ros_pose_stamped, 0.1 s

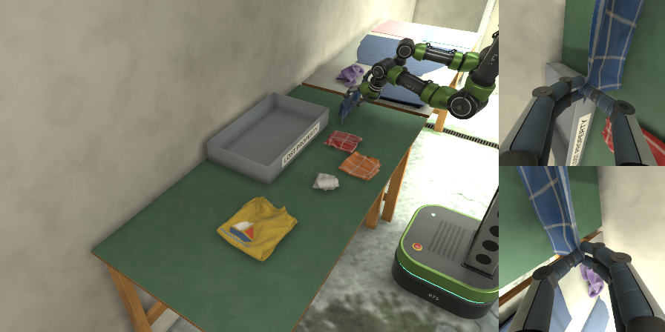R 622 -105 137, 82 6 -57, 57 -9 82, 0, tips 0 -6 147, 12 6 148, -12 5 147. L 623 104 135, 82 -6 -57, -58 -8 -81, 0, tips 0 7 145, 12 -5 146, -12 -4 146. Base. Camera 31 1598 1004, 48 -61 -62, -80 -59 -4
right_pose: {position: {x: 0.6223, y: -0.1046, z: 0.1368}, orientation: {x: 0.645, y: 0.608, z: 0.358, w: 0.295}}
right_gripper: {position: 0.0000}
right_thumb: {thumb_x: 0.0000, thumb_y: -0.0059, thumb_z: 0.1465}
right_index: {index_x: 0.0115, index_y: 0.0063, index_z: 0.1475}
right_middle: {middle_x: -0.0115, middle_y: 0.0049, middle_z: 0.1466}
left_pose: {position: {x: 0.6233, y: 0.1041, z: 0.1355}, orientation: {x: -0.643, y: 0.611, z: -0.357, w: 0.294}}
left_gripper: {position: 0.0000}
left_thumb: {thumb_x: 0.0000, thumb_y: 0.0074, thumb_z: 0.1449}
left_index: {index_x: 0.0115, index_y: -0.0050, index_z: 0.1464}
left_middle: {middle_x: -0.0115, middle_y: -0.0040, middle_z: 0.1459}
base: {forward: 0.0000, left: 0.0000, turn_left: 0.000}

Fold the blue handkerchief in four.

right_pose: {position: {x: 0.5953, y: -0.1050, z: 0.1232}, orientation: {x: 0.645, y: 0.608, z: 0.358, w: 0.295}}
right_thumb: {thumb_x: 0.0000, thumb_y: 0.0128, thumb_z: 0.1370}
right_index: {index_x: 0.0115, index_y: -0.0085, index_z: 0.1408}
right_middle: {middle_x: -0.0115, middle_y: -0.0072, middle_z: 0.1406}
left_pose: {position: {x: 0.5966, y: 0.1043, z: 0.1224}, orientation: {x: -0.642, y: 0.611, z: -0.357, w: 0.294}}
left_gripper: {position: 0.0001}
left_thumb: {thumb_x: 0.0000, thumb_y: -0.0076, thumb_z: 0.1376}
left_index: {index_x: 0.0115, index_y: 0.0071, index_z: 0.1409}
left_middle: {middle_x: -0.0115, middle_y: 0.0062, middle_z: 0.1409}
base: {forward: 0.0000, left: -0.0002, turn_left: 0.000}
